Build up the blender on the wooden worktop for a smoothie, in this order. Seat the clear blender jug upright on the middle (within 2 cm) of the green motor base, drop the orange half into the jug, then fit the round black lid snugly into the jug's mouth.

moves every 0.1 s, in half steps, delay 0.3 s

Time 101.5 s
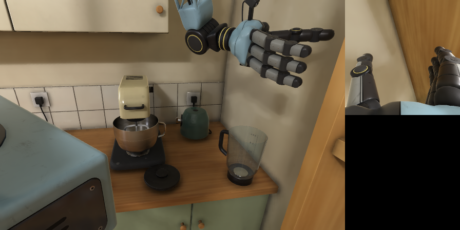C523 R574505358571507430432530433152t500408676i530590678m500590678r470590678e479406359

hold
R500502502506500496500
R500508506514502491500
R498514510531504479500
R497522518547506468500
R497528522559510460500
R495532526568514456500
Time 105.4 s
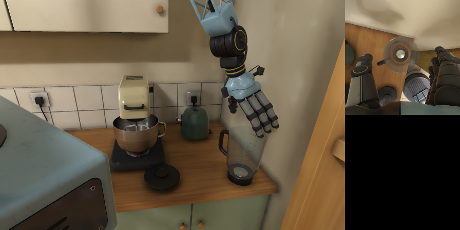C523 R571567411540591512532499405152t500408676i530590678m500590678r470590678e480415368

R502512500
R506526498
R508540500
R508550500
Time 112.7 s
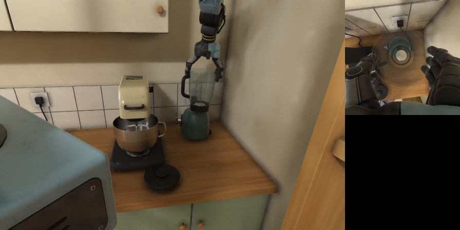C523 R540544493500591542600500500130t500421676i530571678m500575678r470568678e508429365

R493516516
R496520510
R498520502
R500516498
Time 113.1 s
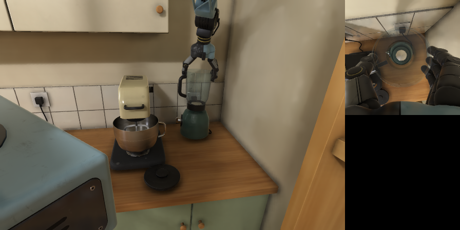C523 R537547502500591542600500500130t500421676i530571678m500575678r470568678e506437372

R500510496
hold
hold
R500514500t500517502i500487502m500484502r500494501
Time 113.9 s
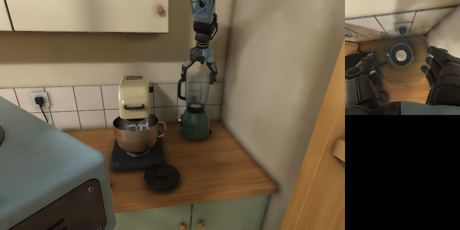C523 R536550503501590543600500500131t500420676i530571678m500574678r470568678e506439374

Rt500493499m500511498
Rt500499500i500515489r500513491
Rt500500501i500510492r500508493
Rt500499500
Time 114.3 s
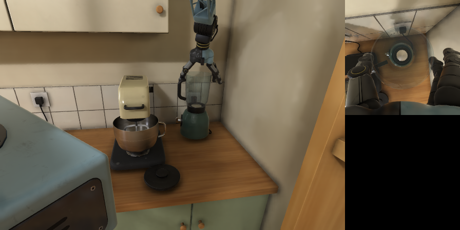C523 R536552503500591543600500500152t500408676i530612667m500586679r470614665e506440374

R500492500
R502476500
R500454500t500501500
R500430500
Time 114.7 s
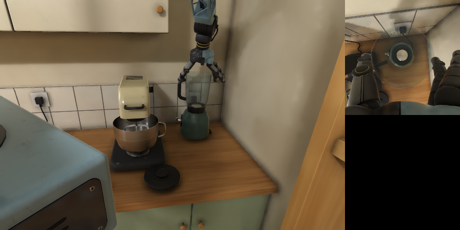C523 R536552503500591542600501500152t500406676i530624658m500591678r470624658e506440374

R493422484t500504500m500496500
R484434457t500507500m500493500
R476458431t500510500m500491500
R473484409498504500500t500510499m500490499
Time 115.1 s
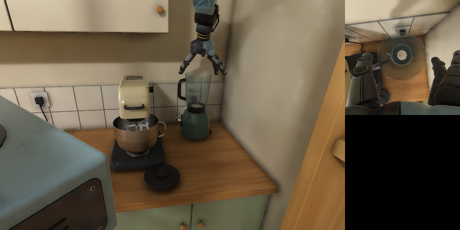C523 R536540502500590543600500500152t500407676i530624657m500590678r470624657e505436372

R474504397498508500500t500509499m500490499
R480518393498514500500t500508500m500490500e484432443
R488524393498518502500t500507500m500490500e484442451
R494530394498520502500t500507500m500489500e477450459
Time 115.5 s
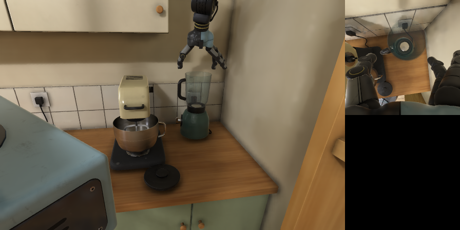C523 R531533486501590543600500497135t500419676i530624657m500578678r470624657e502419361

R496532394498522500500t500507500m500489500
R496534396496524500500t500507500m500489500
R494534398496524500500t500507499m500489500
R492536398498522500500t500508500m500495500
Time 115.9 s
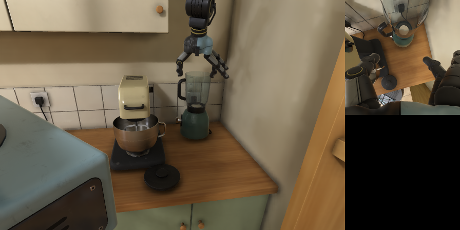C523 R529539463507590542599500483114t500428676i530624657m500565678r470624657e497405350

R486540399498520500500t500509500m500495500
R478542401496518500500t500509500m500496500
R467544407496514500500t500509500
R457548410496510500500t500499500m500496500
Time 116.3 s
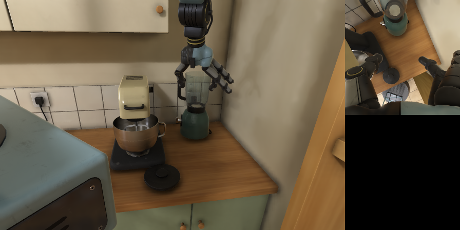C523 R528547440514591540594500466096t500435676i530624657m500555678r470624657e490397344

R449548418498506500500t500507500i500496504m500483498r500496504
R439548426t500499500i500501500m500499500r500501500
R428550435498498500500t500503499m500504500
R422552443498494502500t500502500m500504501r500501499
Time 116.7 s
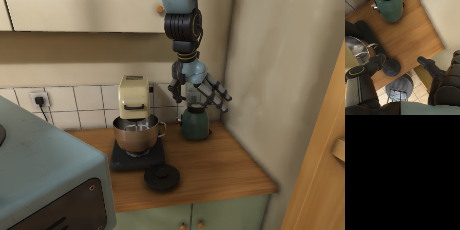C523 R520557419517591537590500457085t500442676i530624657m500550678r470624657e485394343

R418552451498492502500t500503500m500504500r500501499e477518535
R416554455498492500500t500503500e466524545
R411554463498492500500t500502500e468530549
R411556467498492500500e468536553
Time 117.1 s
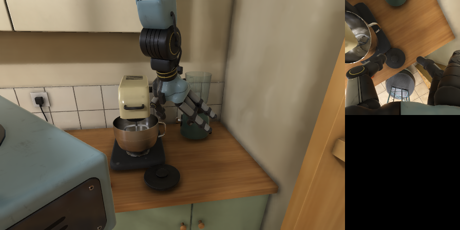C523 R504569406516591537591500459080t500445676i530624658m500548678r470623658e482395346

R413556473498490502500e464542559
R411556477498490502500e458546561
R407556481498490500500e454552560
R407558483500490500500e448556560
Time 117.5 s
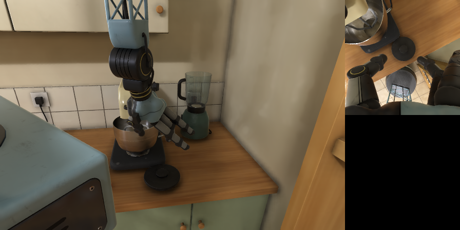C523 R485581397514592537594500465080t500447676i530624658m500550678r470623658e474402357

R408558487500490500500
R408558489500490500500
R410560491498490500500
R414562491498490502500
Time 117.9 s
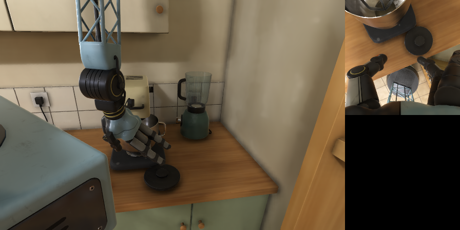C523 R465594393511592537596500472080t500447676i530624658m500550678r470623658e463413370

R424558493500492502500
R440554494500494500500
R458546497500494500500e461552527
R478534501e479540519
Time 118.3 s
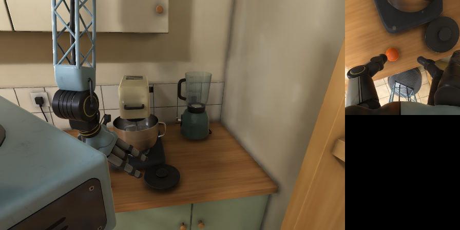C523 R445607391508593537598500480080t500447676i530624658m500550678r470623658e449428382

R494522502e496524512
hold
hold
hold
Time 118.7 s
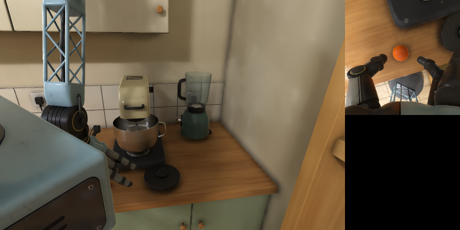C523 R437616391507593537598500483080t500447676i530624658m500550678r470623658e441439388

R500500500
hold
hold
R500500500
hold
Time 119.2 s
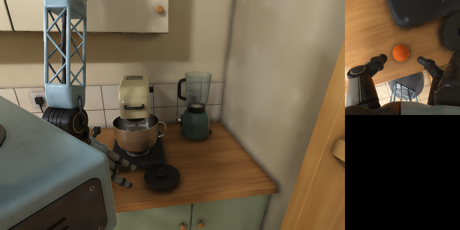C523 R437617391507593537598500483080t500447676i530624658m500550678r470623658e441440388

hold
R500514506
R498528510
R498536512
R498540510
R500540504
R502536500
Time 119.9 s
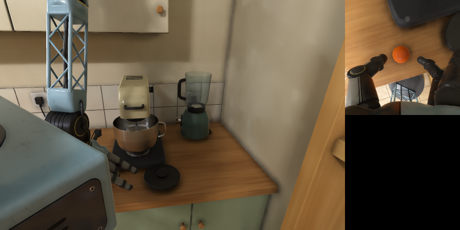C523 R437621393507593537598500483080t500447676i530624658m500550678r470623658e441444390

R500530500e498534512
R500524500e494528508
R500512500
Rt500502500m500498501
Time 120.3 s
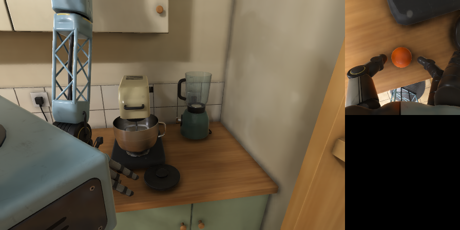C523 R437629394507593537598500483080t500447676i530624658m500550678r470623658e441453393

Rt500505500m500495501
R500508500t500509500m500491501
Rt500512500m500488500
Rt500512500m500488500
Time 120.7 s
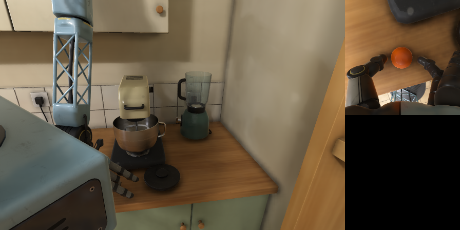C523 R437631394507593537598500483080t500447676i530624658m500550677r470623658e441455394

Rt500512500m500488500
Rt500512500m500489500
Rt500512500m500488500
Rt500504500m500498500
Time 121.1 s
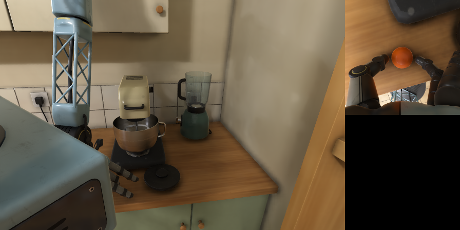C523 R436631394506593537598500483068t500453676i530624658m500544678r470623658e441455394

Rt500511498i500499501m500486497r500499500
Rt500521495i500495504m500472492r500496503
Rt500528492i500491507m500463487r500493506
Rt500528492i500492507r500493505
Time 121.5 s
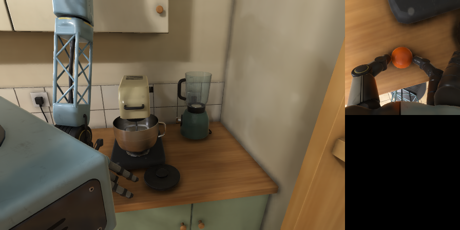C523 R436631394506593537598501483056t500458676i530624658m500537678r470623658e442455394

R504508498t500529492i500492506m500466488r500495504
Rt500528493i500492506r500495503
Ri500492505r500494504
Ri500492505
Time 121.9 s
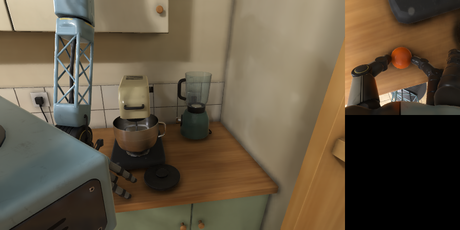C523 R436631394505593537598501483048t500460675i530616665m500532677r470613667e442455394

R504506498r500493504
R504492498i500494503
R506474500
R512442500i500495502m500464486r500494503
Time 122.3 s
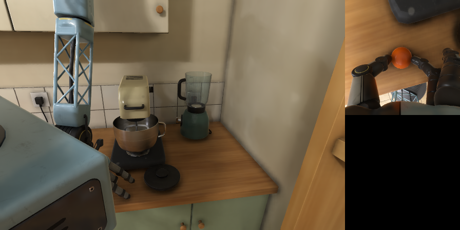C523 R436631394506593537598501483048t500461675i530606671m500532677r470610669e442455394

R526420499500502500500t500525493i500495502r500494503
R550416502502506500500i500495502r500494503e535410461
R572422503502508500500
R580428503500506500500i500497501r500496502
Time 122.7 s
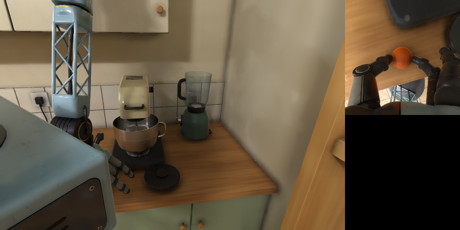C523 R439622394507593537598500483047t500462675i530599674m500533678r470602673e442448392

R586432501500506500500
R586434501502508500500
R584432505502508498500
R584432509500506498500
